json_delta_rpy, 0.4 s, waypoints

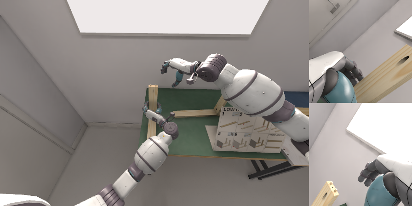R 683 -63 1177, 36 30 -88, 68 56 47, 79, tips 22 8 154, 33 108 155, 9 107 155. L 681 35 948, 99 2 -15, 2 -100 -1, 54, tips 22 -21 153, 34 -95 155, 9 -95 155. Base. Head 2 46. Camera 124 3 1539, 69 3 -72, 4 -100 0

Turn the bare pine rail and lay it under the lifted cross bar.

{"right": {"position": {"x": -0.2, "y": 0.0, "z": -0.2}, "thumb": {"thumb_x": 5.0, "thumb_y": 3.0, "thumb_z": 1.0}, "index": {"index_x": 1.0, "index_y": 4.0, "index_z": 0.0}, "middle": {"middle_x": 0.0, "middle_y": 1.0, "middle_z": 0.0}}, "left": {"position": {"x": -0.2, "y": 0.1, "z": -2.4}, "rotation": {"roll": 0.1, "pitch": 0.1, "yaw": 0.0}, "grip": 0.33, "thumb": {"thumb_x": 1.9, "thumb_y": -31.0, "thumb_z": -6.9}, "index": {"index_x": -1.2, "index_y": 16.7, "index_z": -3.0}, "middle": {"middle_x": -0.9, "middle_y": 16.3, "middle_z": -4.2}}, "base": {"forward": 0.1, "left": 0.0, "turn_left": 0.0}}
